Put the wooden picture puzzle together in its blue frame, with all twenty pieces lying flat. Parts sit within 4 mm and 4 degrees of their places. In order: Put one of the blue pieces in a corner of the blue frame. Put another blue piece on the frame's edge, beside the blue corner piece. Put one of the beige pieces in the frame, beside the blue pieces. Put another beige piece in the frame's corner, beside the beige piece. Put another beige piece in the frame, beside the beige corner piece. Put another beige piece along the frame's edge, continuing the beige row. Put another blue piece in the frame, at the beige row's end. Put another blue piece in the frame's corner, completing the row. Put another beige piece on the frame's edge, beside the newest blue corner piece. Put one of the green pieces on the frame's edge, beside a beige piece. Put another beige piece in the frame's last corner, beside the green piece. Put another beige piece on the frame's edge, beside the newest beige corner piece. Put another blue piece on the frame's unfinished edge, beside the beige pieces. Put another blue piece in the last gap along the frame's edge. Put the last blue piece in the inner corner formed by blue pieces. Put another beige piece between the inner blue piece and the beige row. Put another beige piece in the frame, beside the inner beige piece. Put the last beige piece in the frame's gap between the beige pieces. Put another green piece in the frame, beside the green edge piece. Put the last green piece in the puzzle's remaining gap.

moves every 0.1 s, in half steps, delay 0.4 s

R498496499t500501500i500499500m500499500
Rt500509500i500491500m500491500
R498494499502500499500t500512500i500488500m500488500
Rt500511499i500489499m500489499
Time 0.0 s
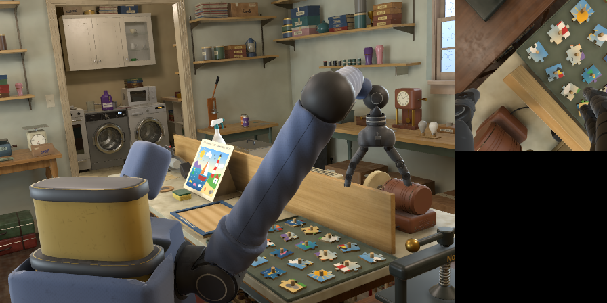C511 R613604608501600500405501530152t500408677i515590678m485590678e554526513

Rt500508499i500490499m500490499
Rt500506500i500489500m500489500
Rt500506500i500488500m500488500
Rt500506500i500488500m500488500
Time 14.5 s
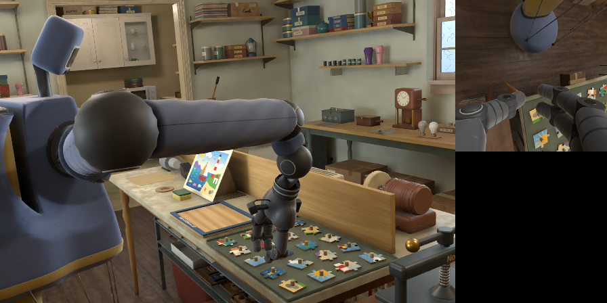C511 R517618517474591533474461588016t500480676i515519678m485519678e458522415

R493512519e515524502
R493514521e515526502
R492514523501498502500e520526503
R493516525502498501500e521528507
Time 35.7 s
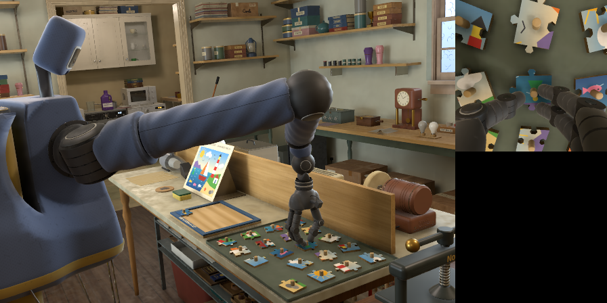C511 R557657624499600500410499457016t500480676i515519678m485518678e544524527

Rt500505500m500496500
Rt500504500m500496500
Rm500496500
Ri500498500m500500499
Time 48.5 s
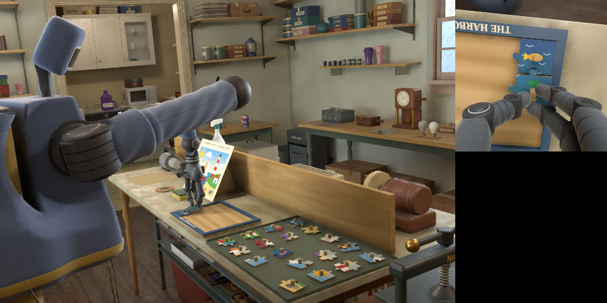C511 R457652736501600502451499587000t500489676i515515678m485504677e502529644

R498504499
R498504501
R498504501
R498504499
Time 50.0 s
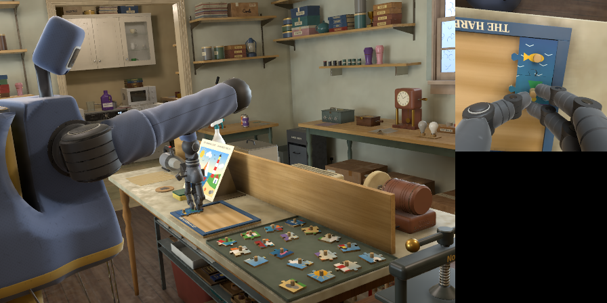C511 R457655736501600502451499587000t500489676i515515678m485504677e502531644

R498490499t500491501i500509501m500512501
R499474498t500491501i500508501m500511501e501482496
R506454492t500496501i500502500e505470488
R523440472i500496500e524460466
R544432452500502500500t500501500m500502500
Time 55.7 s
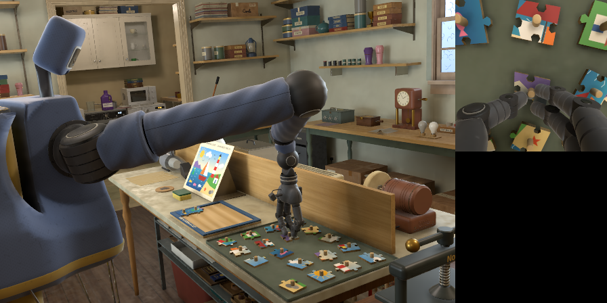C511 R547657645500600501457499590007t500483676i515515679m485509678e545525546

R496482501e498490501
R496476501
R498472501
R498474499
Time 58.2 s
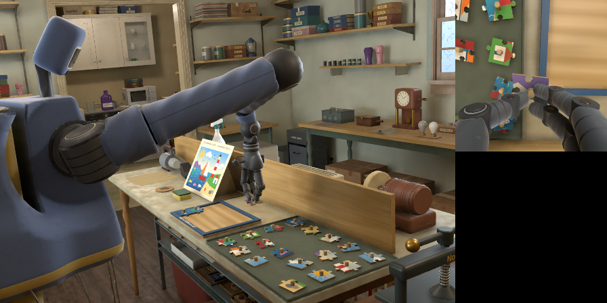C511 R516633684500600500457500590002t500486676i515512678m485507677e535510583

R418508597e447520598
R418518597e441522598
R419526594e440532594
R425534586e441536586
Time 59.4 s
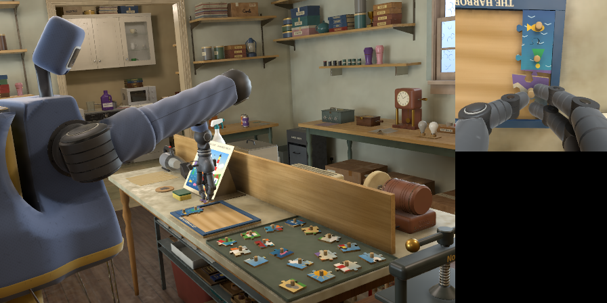C511 R469647741500600501457499590002t500486676i515512678m485507677e502525643

hold
hold
hold
R499498498
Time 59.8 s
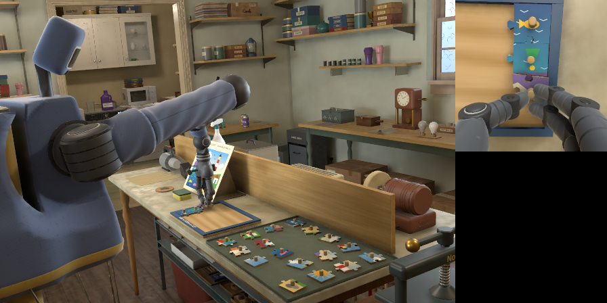C511 R468652743500600502457498590001t500486676i515512678m485507677e501528645

hold
hold
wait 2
R498502501
R498504501501500498500
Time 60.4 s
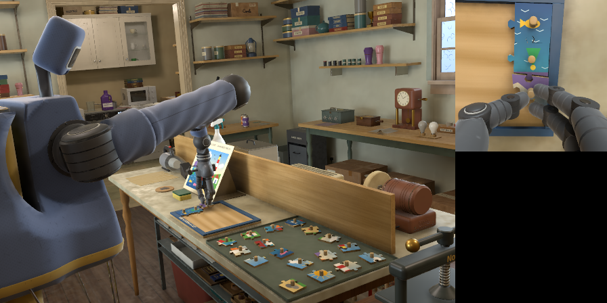C511 R468652742500600502457498590001t500486676i515512678m485507677e502528644

hold
R498502501
R498504501
R498504499
R498504499
R498504499
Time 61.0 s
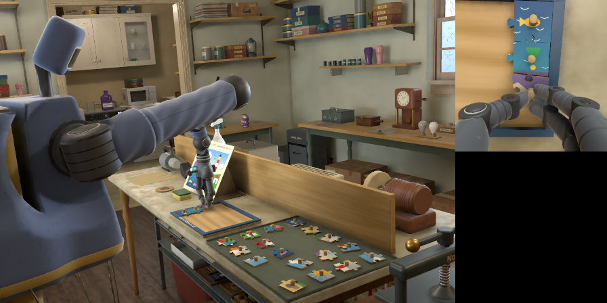C511 R468653743501600503457498590001t500486676i515512678m485507677e502528644

R498506501
R498504501
hold
hold
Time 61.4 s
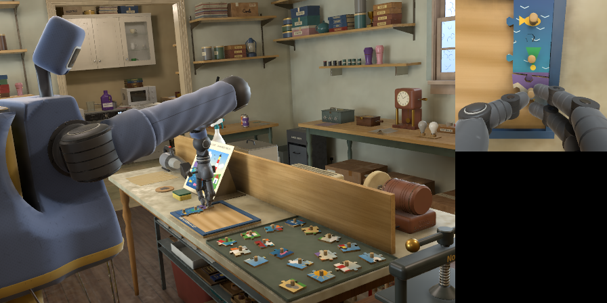C511 R468654743501600503457498590001t500486676i515512678m485507677e502529645

R496498499
R496496499
R498500499t500502500i500495498
R498502499i500496499
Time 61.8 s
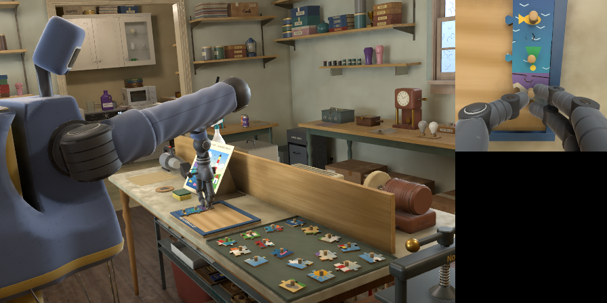C511 R468655743501600503457498590001t500486676i515512678m485507677e502530645

R498504499t500501500i500499500
Rt500499500i500501500m500501500e495504506
Rt500497500i500502500m500503500
R498502499t500496500i500504500m500504500
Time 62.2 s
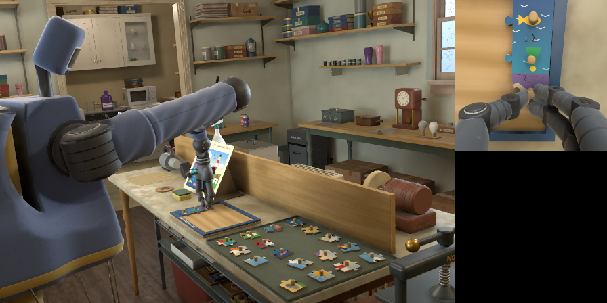C511 R468655743501600503457498590001t500486676i515512678m485507677e502530645

R498496499t500494500i500505500m500505500
R498490499500500500500i500505500
R499474496i500504500m500505500
R503456489t500500501m500505501
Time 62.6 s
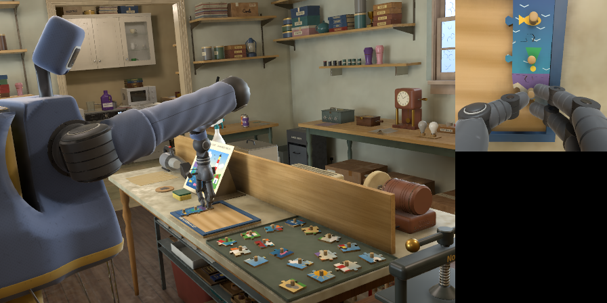C511 R468655743501600502457498590003t500485675i515513677m485509676e501530645

R515440466500502500500t500500501m500505501
R530432439e542456444
R544436414498506501500m500502501e555452424
R552446398498510501500e562460411
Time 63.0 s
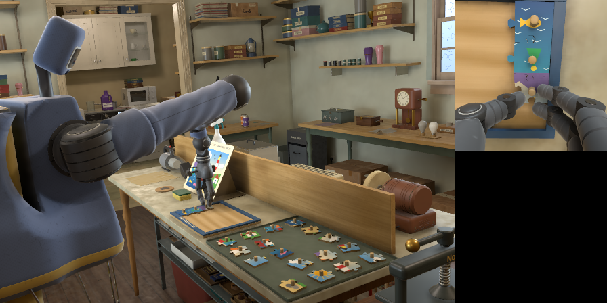C511 R468652742501600502457498590014t500480676i515518678m485514676e502528644

R558460390498514501500e569474399
R558472385498516501500m500501500e568486395
R558484385496516501500e561490395
R560490385496518501500e545464395
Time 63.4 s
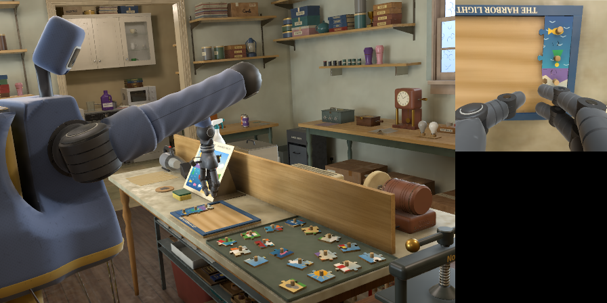C511 R476638727501600503460498592016t500480676i515519678m485518678e511518632

R558494383496518501500e538460393
R557496381498520501500e543486388
R558498383498520501500e545502381
R560498383498520501500e538506381
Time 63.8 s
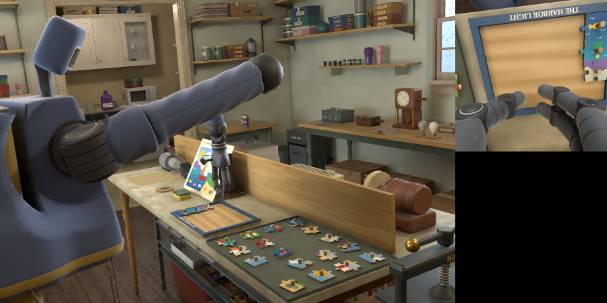C511 R489633702501600503471498596017t500480676i515519678m485519678e526513608

R560498385496522501500e533508378
R558496385496522501500e529510375
R558494385498522501500e520510374
R558494383498520501500e513510371
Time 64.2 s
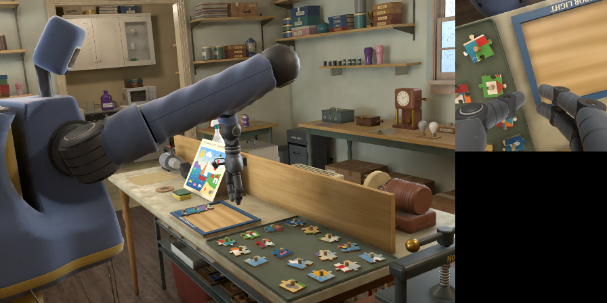C511 R503633676501600503485498599017t500480676i515519678m485519678e535508582

R558496383498520501500e508514369
R558494385498522501500e501516373
R557494386498520501500e494518377
R557494386498520499500e489522374
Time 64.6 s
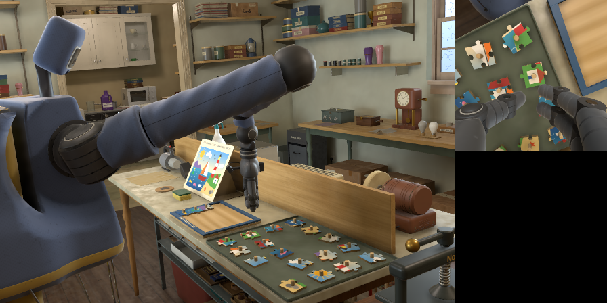C511 R516633650501600502502498600017t500480676i515519678m485519678e541509554

R557496388498518499500e483526378
R558498385498518501500e478530379
R559504387498516501500e474534382
R559510387498514499500e470538390
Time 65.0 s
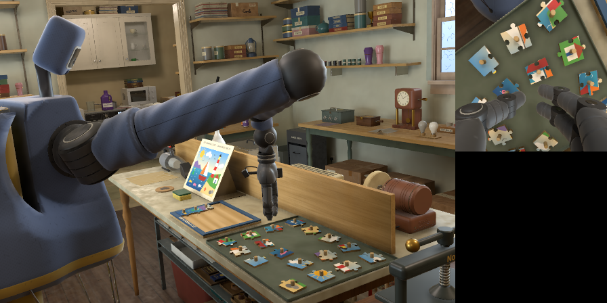C511 R529632624500600502517498598017t500480676i515519678m485519678e541512524

R557518388498514499500e468546397
R558524392498512499500e467546406
R554534399e468546418
R545540412498502499500e472546433
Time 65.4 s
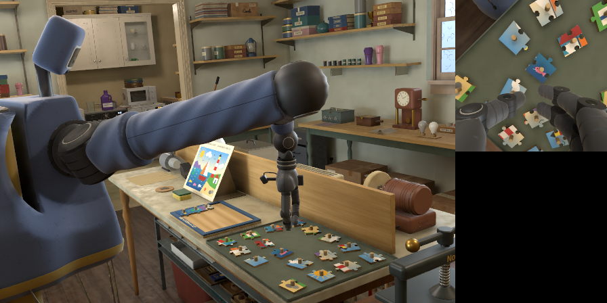C511 R543633598500600502530499595017t500480676i515519678m485519678e536518497

R536544429e479544448
R527544449e486540465
R514536471499500498500e493530483
R504528486e498518494
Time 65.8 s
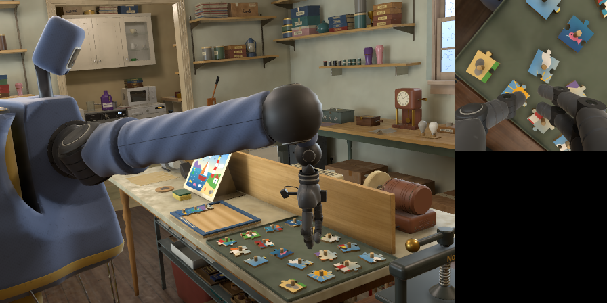C511 R555640575499600501537499593017t500480676i515519678m485519678e528528475

R501512498e500506500
hold
R498496501
hold
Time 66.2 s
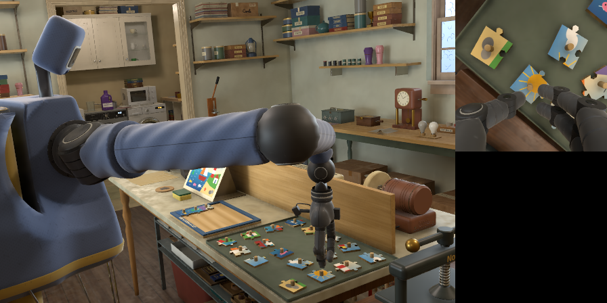C511 R560649564499600501537500593017t500480676i515519678m485519678e525536467

hold
hold
R496496501
R494496502
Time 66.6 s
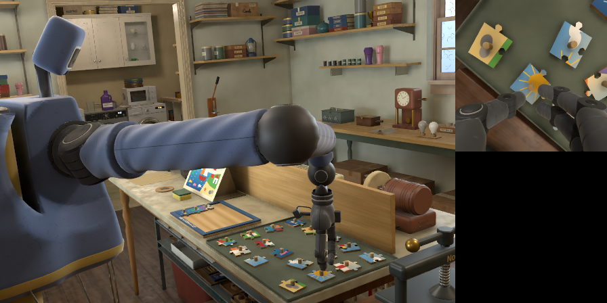C511 R561651564500600501537499593017t500480676i515519678m485519678e524537466

hold
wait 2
R495500497
R493502496499502498500
R493504498
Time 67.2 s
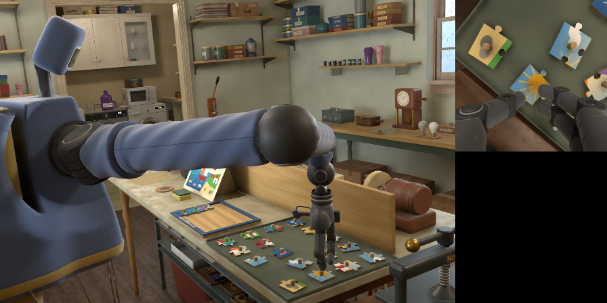C511 R560651564500600501537499593017t500480676i515519678m485519678e524537467

R496508499500500500500
R498514499
R498516501
R496514501
R496512501
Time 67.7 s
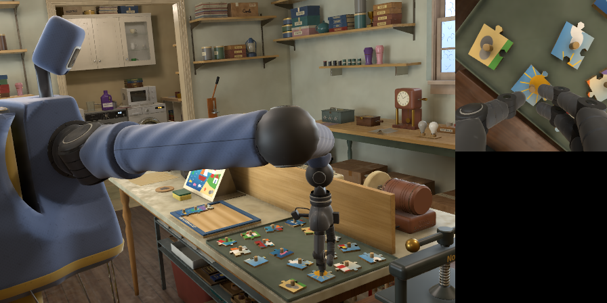C511 R560652564501600501538499593017t500480676i515519678m485519678e524537466

R498508501
R498504501t500504500i500497500m500496500
Rt500505500i500496500m500495500
Ri500496500
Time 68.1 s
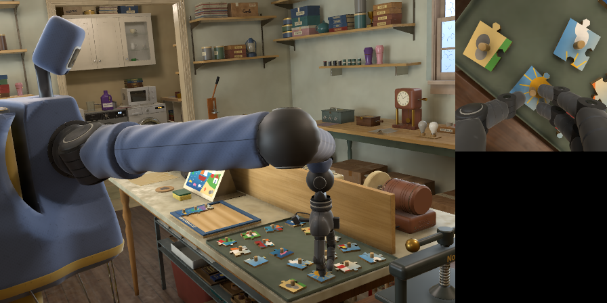C511 R560656564500600500538500593017t500480676i515519678m485519678e525538467

Rt500505500i500496500m500495500
Rt500505500i500496500m500495500
Rt500505500i500501500m500495500
Rt500505500i500501500m500495500
